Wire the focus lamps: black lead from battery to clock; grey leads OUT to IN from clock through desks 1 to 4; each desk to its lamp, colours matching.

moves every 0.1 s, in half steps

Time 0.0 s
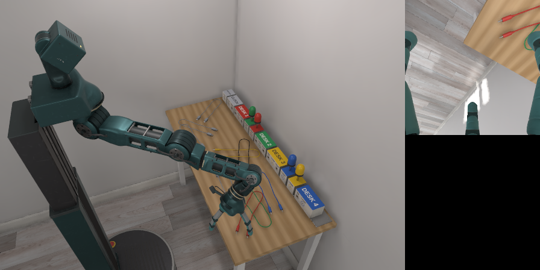C542 R518758417500600500593500536148t500416653i573542653m427542653e474681442

hold
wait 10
R504502499497506497500
R510504497492514494500
R513506496487522492500
R517510494482530489500
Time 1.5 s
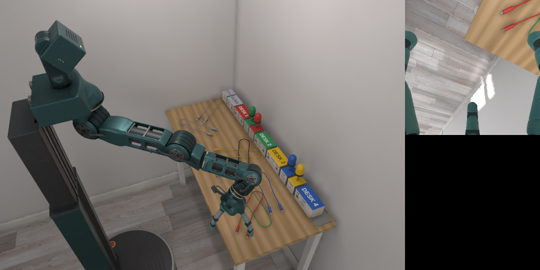C542 R520759416503600495596499528148t500416653i573542653m427542653e474682443

R520510491479538486500
R518512490475544483500
R515510489474548483500
R511506490471552482500
R505508490472556484500
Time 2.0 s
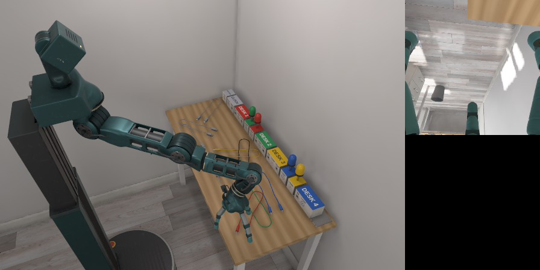C542 R524762413510595470599486490148t500416653i573542653m427542653e474687445

R502504493472554484500
R494504496475552487500
R491500497477548488500
R489500499480542490500
R490502501485534492500
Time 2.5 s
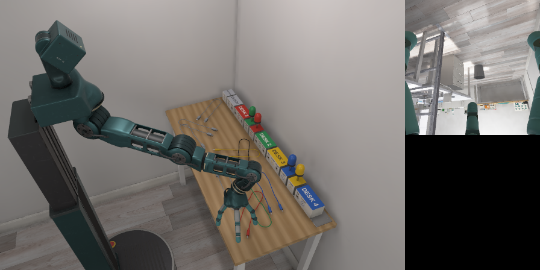C542 R523762411501584446583469453148t500416653i573542653m427542653e474692448

R490502501490526495500
R494498500492518496500
hold
hold
R500500500
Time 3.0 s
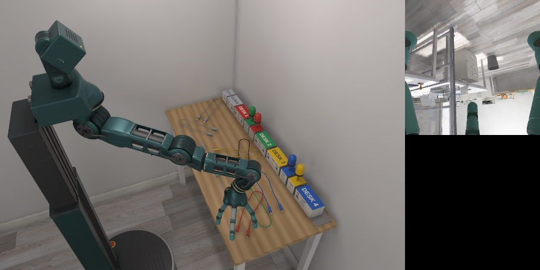C542 R521762411496581442574463444148t500416653i573542653m427542653e474693449

B502500503
B507500510
B514500520
R503502503 B522501531
B529501540
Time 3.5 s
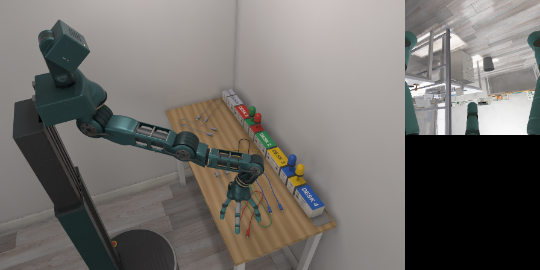C542 R528762420499581442577464448148t500416653i573542653m427542653e479693456

R504502507 B535501548
B540502555
R501500504 B545503564
B549503569
B553504573
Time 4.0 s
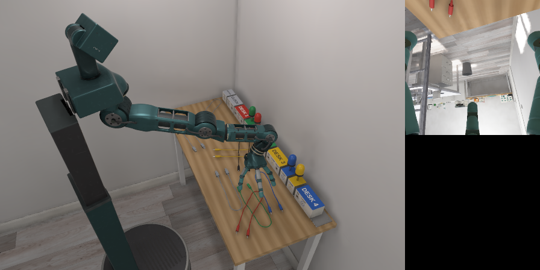C542 R549762458510581443586464463148t500416653i573542653m427542653e497693488

B556504578
B559505581
B560505582
B561505584
R497498503 B560505582
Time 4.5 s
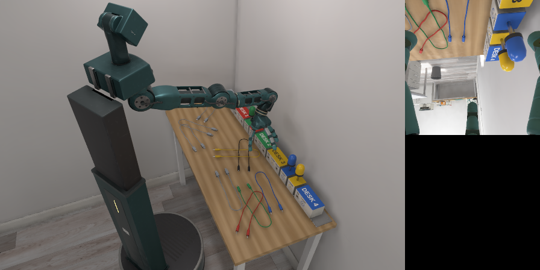C542 R569762524526581448593464490148t500416653i573542653m427542653e509693538

B559505581
B557505579
B554504575
B551504570
R499498498 B547503564
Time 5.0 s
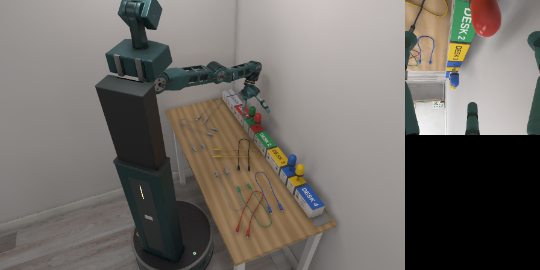C542 R567762598541581458591464519148t500416653i573542653m427542653e507693587

R499498496 B543503558
B537502550
B531502542
R501498496 B524502533
B517501524
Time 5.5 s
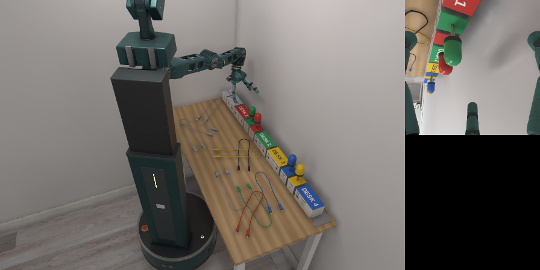C542 R556762639548581466586464535148t500416653i573542653m427542653e499693617

B510501514
R502498493
hold
hold
R500500500
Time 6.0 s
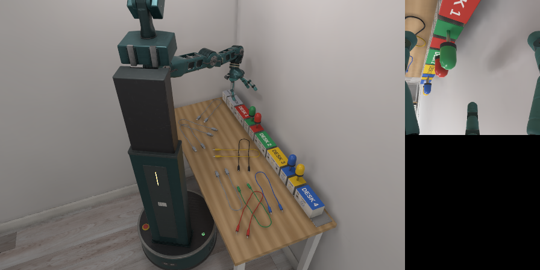C542 R555762642548581467586464537148t500416653i573542653m427542653e498693621

hold
hold
hold
hold
hold
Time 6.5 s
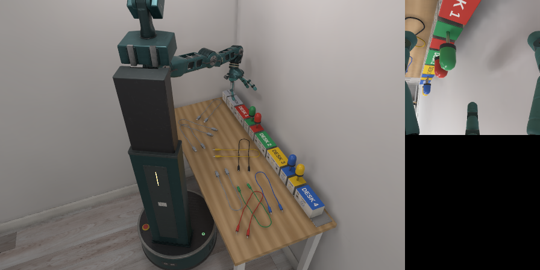C542 R554762643549581468585464537148t500416653i573542653m427542653e498693621

R500502500 B500500500
R500512500e500512500
R500528500e500530500
R500542500e500542500
R501544502e500544500
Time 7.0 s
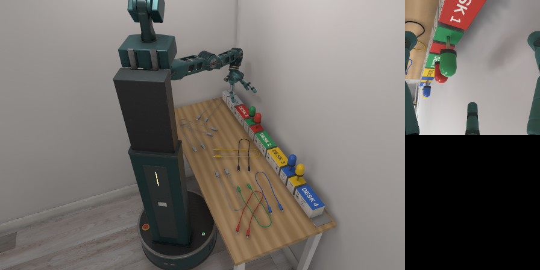C542 R554768643549581468585464537148t500416653i573542653m427542653e498698621

R501534502e500536500
R500516500
hold
hold
hold
